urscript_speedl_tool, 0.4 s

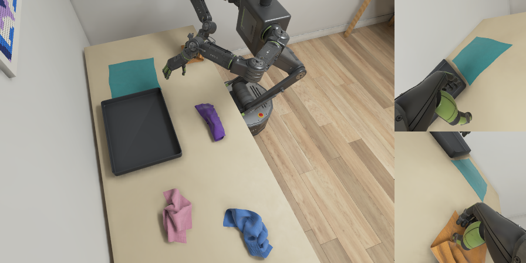R -28 1039 1183, -5 99 15, -92 1 -39, 21, tips 15 29 124, 21 64 125, 4 66 125, -12 64 121, -28 67 110. L -113 931 935, -3 100 1, 100 3 8, 70, tips 15 -5 124, 21 -89 125, 4 -90 125, -13 -90 122, -28 -92 108. Base. Camera 1835, 0 85 52, 100 0 0

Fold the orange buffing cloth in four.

speedl(in_tool([0.002, -0.015, 0.000, 0.01, 0.00, 0.09]), a=5) # right
rq_move(115) # right
set_thumb([-0.001, -0.029, -0.002]) # right
set_index([0.000, 0.031, -0.001]) # right
set_middle([0.001, 0.027, -0.001]) # right
set_ring([-0.001, 0.029, 0.000]) # right
set_little([0.001, 0.020, 0.000]) # right
speedl(in_tool([0.000, 0.000, 0.000, 0.00, 0.00, 0.00]), a=5) # left
rq_move(69) # left
set_thumb([0.000, 0.000, 0.000]) # left
set_index([0.000, 0.000, 0.000]) # left
set_middle([0.000, 0.000, 0.000]) # left
set_ring([0.000, 0.000, 0.000]) # left
set_little([0.000, 0.000, 0.000]) # left
set_base([0.000, 0.000, 0.000])
